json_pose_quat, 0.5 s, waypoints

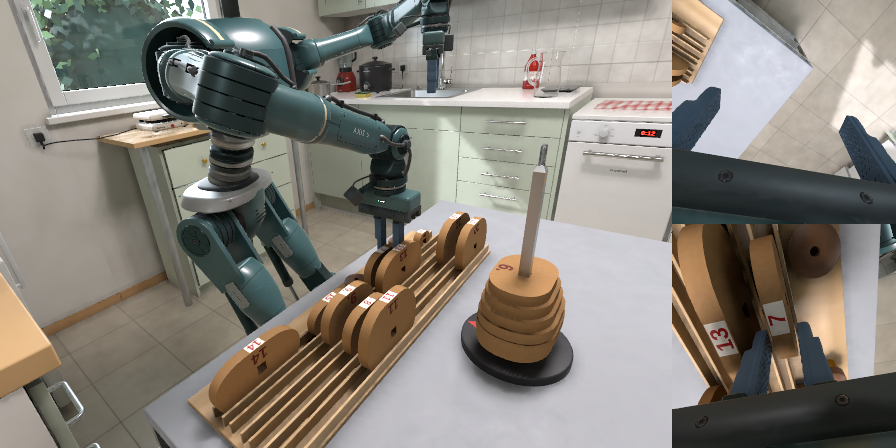R 408 -202 77, 0 0 -100, -92 39 0, 25. L 463 176 343, 0 0 -100, 0 100 0, 110. Base. Camera 517 -852 433, -29 86 -41, 96 28 -8
{"right": {"position": [0.408, -0.202, 0.077], "rotation": [0.001, 0.551, -0.835, 0.001], "gripper": 0.025}, "left": {"position": [0.463, 0.176, 0.343], "rotation": [0.000, 0.000, -1.000, 0.000], "gripper": 0.110}, "base": [0.000, 0.000, 0.000]}

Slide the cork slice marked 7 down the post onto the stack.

{"right": {"position": [0.409, -0.202, 0.076], "rotation": [0.000, 0.551, -0.835, 0.002], "gripper": 0.000}}
